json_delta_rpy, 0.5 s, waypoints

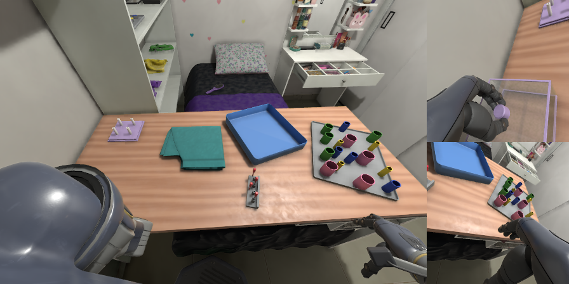R 328 -274 185, 0 0 -100, 100 0 0, 96, tips 15 -12 123, 21 106 124, 4 106 125, -13 107 122, -28 104 102. L 84 620 106, 2 0 -100, -36 -93 -1, 18, tips 15 -29 124, 24 -63 126, 7 -61 125, -10 -43 56, -22 -42 51. Base. Head 24 49. Camera 103 33 665, 60 27 -75, 41 -91 0

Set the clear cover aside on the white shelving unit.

{"right": {"position": {"x": 0.3, "y": -1.1, "z": -0.3}, "rotation": {"roll": 0.1, "pitch": 0.0, "yaw": 0.0}}, "left": {"position": {"x": 0.3, "y": -0.6, "z": -9.2}, "rotation": {"roll": 0.1, "pitch": 0.0, "yaw": 0.0}, "grip": 0.20, "thumb": {"thumb_x": 0.0, "thumb_y": 1.9, "thumb_z": 0.0}, "index": {"index_x": 0.1, "index_y": -1.6, "index_z": -0.2}, "middle": {"middle_x": 0.2, "middle_y": -1.8, "middle_z": -0.2}, "ring": {"ring_x": -0.2, "ring_y": -0.3, "ring_z": -0.2}, "little": {"little_x": 0.7, "little_y": 0.8, "little_z": 0.5}}, "base": {"forward": -0.4, "left": -0.7, "turn_left": 0.0}}
